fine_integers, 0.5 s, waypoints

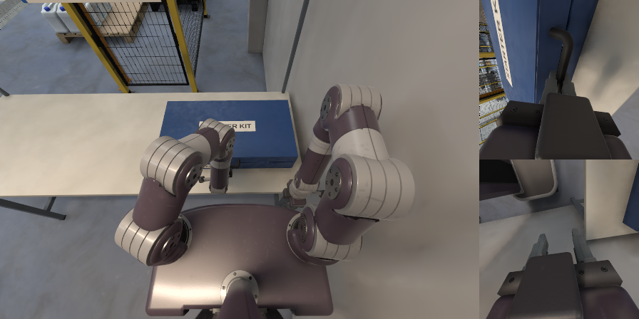R 223 -210 967, -1 0 -100, 100 1 -1, 50. L 421 76 897, 72 -1 -70, -70 -1 -72, 14. Base. Head 0 62. Camera 6 -2 1747, 47 0 -88, 0 -100 0
22333,-21037,96672,-22089,-22215,104,4986,42075,7581,89733,-17657,17479,-7554,1388,0,0,0,-14,10836

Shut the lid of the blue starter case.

22335,-21014,96673,-22091,-22215,114,4986,42043,7696,89133,-17699,17585,-7334,970,-19,1,0,-21,10837
